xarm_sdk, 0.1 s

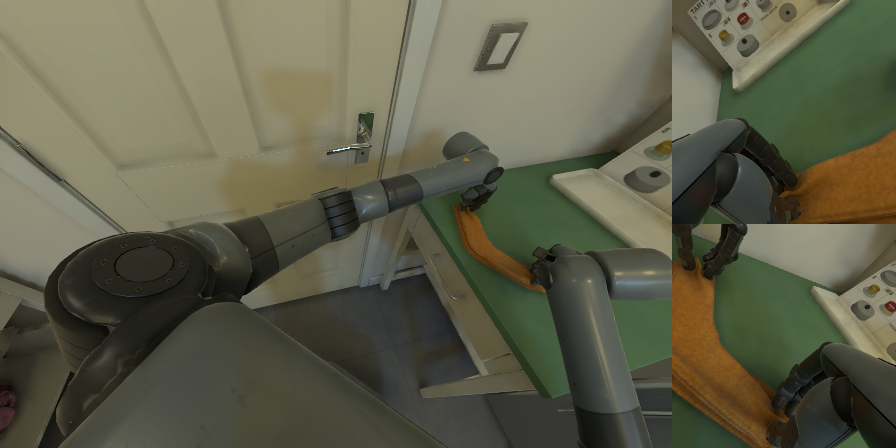R 568 -249 846, 0 0 -100, 99 -16 0, 13, tips 17 31 123, 25 60 125, 6 61 124, -14 66 122. L 721 -63 846, -1 0 -100, -72 70 0, 12, tips 17 -32 123, 25 -59 126, 6 -63 125, -14 -65 122. Base. Camera 115 39 1338, 54 32 -78, 52 -86 0
right.set_servo_cartesian([568.2, -249.0, 845.5, 179.8, 0.2, 80.6])
right.set_gripper_position(117)
right.move_thumb(17.1, 31.0, 122.7)
right.move_index(24.7, 60.3, 124.8)
right.move_middle(5.6, 61.2, 124.4)
right.move_ring(-14.2, 65.7, 122.4)
left.set_servo_cartesian([721.2, -63.0, 845.7, 179.8, -0.3, -134.2])
left.set_gripper_position(106)
left.move_thumb(16.6, -32.4, 122.8)
left.move_index(24.5, -58.7, 126.3)
left.move_middle(5.6, -62.9, 125.1)
left.move_ring(-14.2, -65.1, 122.2)
base.move(0.0, 0.0, 0.0)

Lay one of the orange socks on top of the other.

right.set_servo_cartesian([568.2, -248.9, 845.6, 179.8, 0.2, 80.6])
right.set_gripper_position(318)
right.move_thumb(16.7, 19.2, 123.2)
right.move_index(25.9, 73.2, 124.7)
right.move_middle(5.6, 70.6, 124.3)
right.move_ring(-14.6, 71.2, 121.1)
left.set_servo_cartesian([721.2, -62.8, 845.9, 179.8, -0.3, -134.2])
left.set_gripper_position(325)
left.move_thumb(16.9, -19.1, 123.5)
left.move_index(26.0, -74.1, 124.4)
left.move_middle(5.6, -72.1, 124.4)
left.move_ring(-14.9, -71.5, 122.0)
